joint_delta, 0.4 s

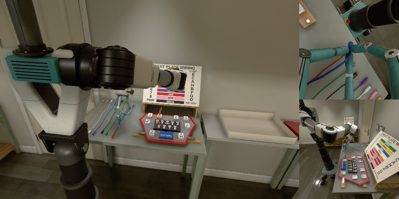R joints 66 32 -82 105 97 -98 -45, 394 -70 975, -49 2 -87, -41 88 25, 3, tips 0 -7 199, 8 4 200, -6 4 199. Torso joints 520. Base. Camera -415 -365 1549, 88 12 -46, 14 -99 2

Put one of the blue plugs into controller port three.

R592567536615626459569497t500502499i494496498m504500499 T501 B500500500
